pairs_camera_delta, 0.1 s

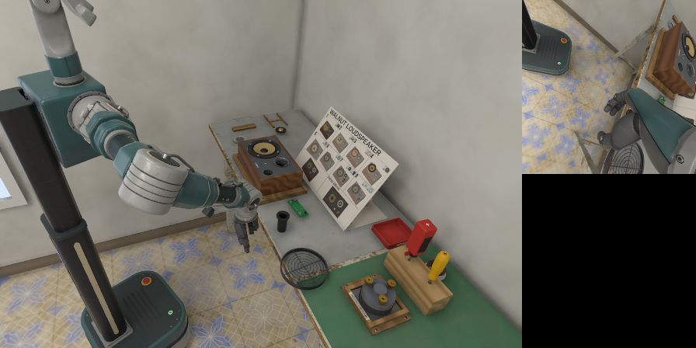R -49 216 1047, 16 94 30, -21 -27 94, 40, tips 15 19 125, 23 74 126, 6 74 126, -10 40 66, -21 39 60. Base. Camera 898, 3 -79 -62

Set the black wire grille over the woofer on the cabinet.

position x=+7 y=+6 z=-3 rotation rx=-4.7 ry=-6.4 rz=-5.8 grip=-1 thumb thumb_x=+0 thumb_y=+0 thumb_z=-1 index index_x=+0 index_y=-2 index_z=+0 middle middle_x=+0 middle_y=-2 middle_z=+0 ring ring_x=+0 ring_y=+0 ring_z=+0 little little_x=+0 little_y=+0 little_z=+0 | base forward=+0 left=+0 turn_left=+0.0
